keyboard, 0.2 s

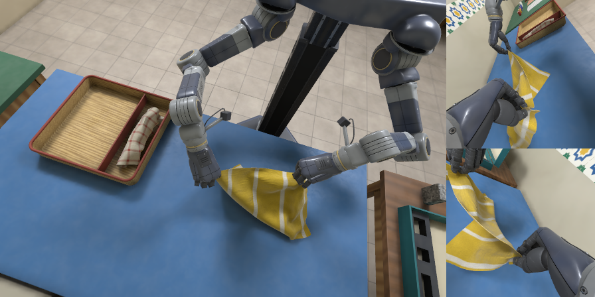R 16 645 217, 1 100 -5, 46 -5 -89, 0, tips 16 37 125, 21 51 126, 5 46 125, -13 47 122, -27 49 109. L 311 644 238, -1 100 -1, 99 1 14, 0, tips 14 -36 125, 21 -50 125, 4 -48 126, -13 -47 122, -28 -49 109. Base. Camera 817, 8 89 44, 100 -9 0

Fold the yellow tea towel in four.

R> d14 r29 w31 i1 L> d17 r28 w11 e4
